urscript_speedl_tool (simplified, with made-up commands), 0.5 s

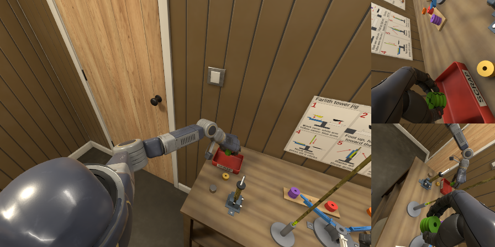R 422 447 79, 12 99 13, -74 0 67, 25, tips 14 24 125, 23 63 125, 6 65 124, -10 43 56, -22 41 51. L 214 607 533, 12 89 44, -96 0 27, 26, tips 15 -26 124, 24 -66 125, 6 -66 126, -10 -43 56, -22 -42 51. Base. Camera 692, 0 63 78, 100 0 0

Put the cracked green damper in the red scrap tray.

right: speedl(in_tool([0.000, 0.000, 0.000, 0.00, 0.00, 0.00]), a=5)
right: rq_move(230)
right: set_thumb([0.000, 0.000, 0.000])
right: set_index([0.000, 0.000, 0.000])
right: set_middle([0.000, 0.000, 0.000])
right: set_ring([0.000, 0.000, 0.000])
right: set_little([0.000, 0.000, 0.000])
left: speedl(in_tool([0.039, -0.001, 0.073, 0.00, 0.00, 0.00]), a=5)
left: rq_move(228)
left: set_thumb([0.000, 0.000, 0.000])
left: set_index([0.000, 0.000, 0.000])
left: set_middle([0.000, 0.000, 0.000])
left: set_ring([0.000, 0.000, 0.000])
left: set_little([0.000, 0.000, 0.000])
set_base([0.000, 0.000, 0.000])
